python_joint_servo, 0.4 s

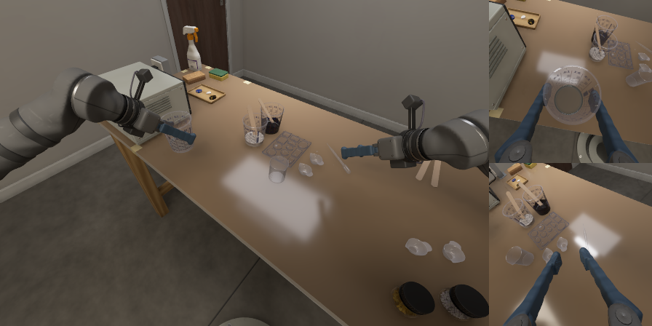R joints 50 74 -47 129 -136 71 19, 539 -285 1024, 64 28 -72, 30 -95 -10, 40. L joints 60 60 -51 119 -133 81 -5, 580 219 1042, 54 -37 -75, -57 -82 0, 81. Camera 100 4 1427, 69 3 -73, 5 -100 0
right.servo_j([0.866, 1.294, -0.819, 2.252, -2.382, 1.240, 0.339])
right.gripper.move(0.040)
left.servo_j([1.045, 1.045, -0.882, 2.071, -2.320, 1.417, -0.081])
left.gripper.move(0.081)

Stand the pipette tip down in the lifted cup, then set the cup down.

right.servo_j([0.787, 1.379, -0.870, 2.229, -2.461, 1.166, 0.348])
left.servo_j([1.047, 1.045, -0.883, 2.071, -2.321, 1.420, -0.081])
left.gripper.move(0.078)
